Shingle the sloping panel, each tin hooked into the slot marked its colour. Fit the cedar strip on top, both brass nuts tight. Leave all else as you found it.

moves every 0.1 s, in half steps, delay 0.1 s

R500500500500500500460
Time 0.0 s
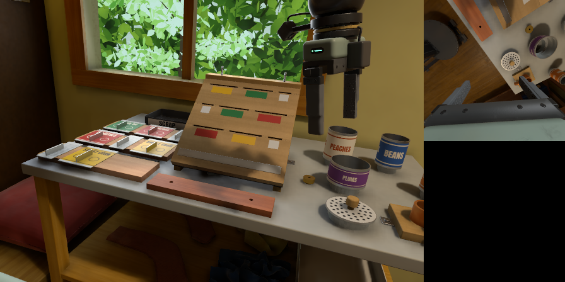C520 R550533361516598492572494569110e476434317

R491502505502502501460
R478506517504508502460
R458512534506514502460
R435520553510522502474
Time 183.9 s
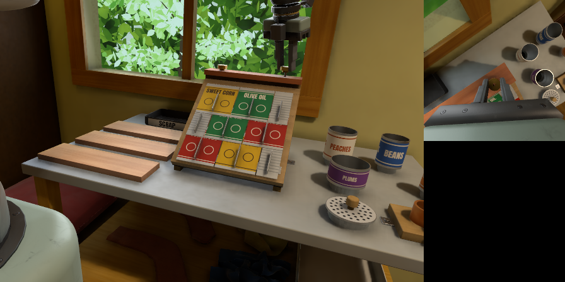C520 R550521451520596519569500427025e488463365

hold
R497502501
R496502500
R496502498
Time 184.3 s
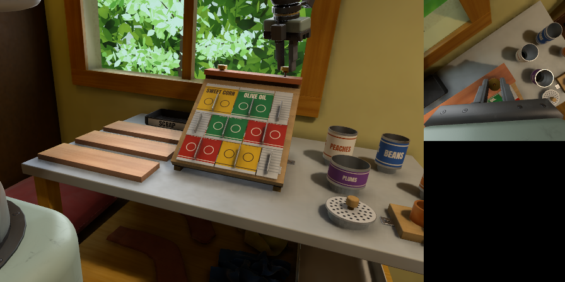C520 R551521451520596519569500427025e488463365

hold
R499502497
R501502498
hold
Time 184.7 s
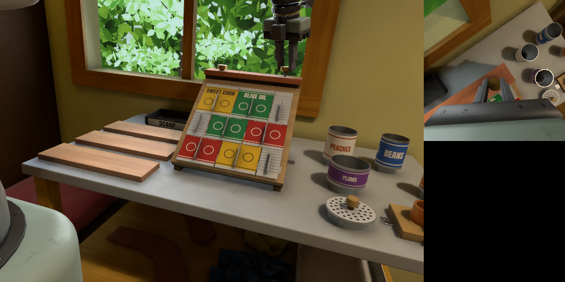C520 R550521451520596519569500427025e487462365

R502502501
hold
R501502503
hold
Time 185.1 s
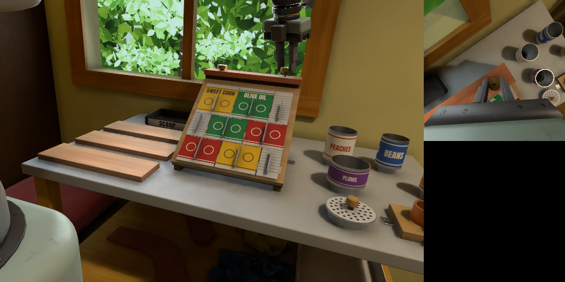C520 R551521451519596519569500427025e488464365

hold
R498500499
R498506499
R498508499
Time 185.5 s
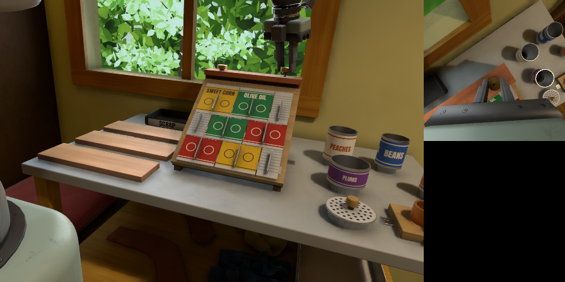C520 R551522451520596519569500427025e488463365

R500508500
R497502501
hold
hold
R498498499494480498510
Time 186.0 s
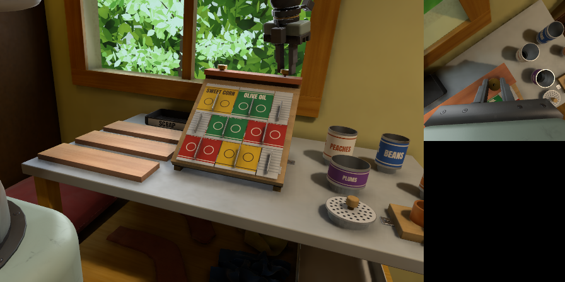C520 R551523451520596519569500427025e488463365

R499496497490456494500
R502496496485430489500
R501498498481410488500
R500502500482402486500
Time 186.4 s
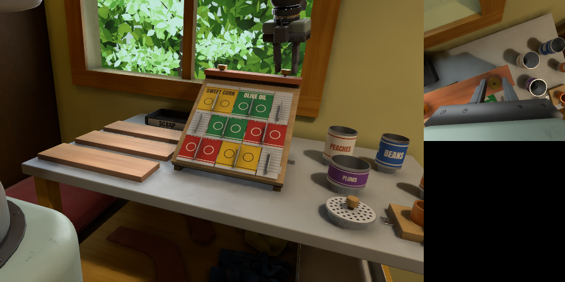C520 R550522451518597518591491461035e490465365

R500502500482400486500
R500500500482398486500
R502502501484398487500
R500500500484398487500
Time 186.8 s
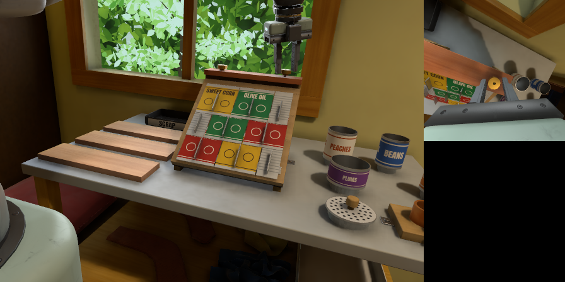C520 R551522451514597517591480536035e493469364

R498500499484398487500
R500502500486398488500
R502502501488398486500
R502500501489398485500
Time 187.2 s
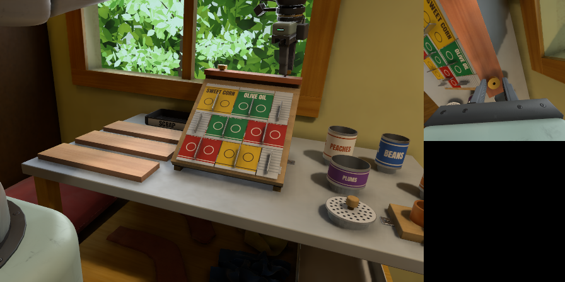C520 R550523450511598516537481591035e495474365

R500500500487398484500
R500500500487398484500
R499500502489402485500
R500500500493422486500
